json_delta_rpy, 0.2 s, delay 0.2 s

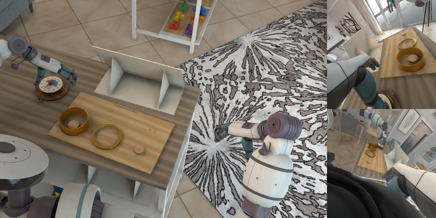R 418 -698 1083, 0 1 -100, 64 77 1, 119, tips 21 -14 152, 30 130 154, 6 130 154. L 790 77 972, 1 -4 -100, -13 99 -4, 119, tips 21 26 145, 30 -143 146, 6 -143 147. Base. Camera -320 -405 2143, 65 -2 -76, 4 -100 6

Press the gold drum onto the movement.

{"left": {"position": {"x": -38.1, "y": -27.7, "z": -2.4}, "rotation": {"roll": 0.9, "pitch": 0.2, "yaw": 6.0}, "thumb": {"thumb_x": 0.1, "thumb_y": 3.0, "thumb_z": -1.3}, "index": {"index_x": 0.0, "index_y": 2.9, "index_z": 0.9}, "middle": {"middle_x": 0.0, "middle_y": 1.2, "middle_z": 0.3}}}
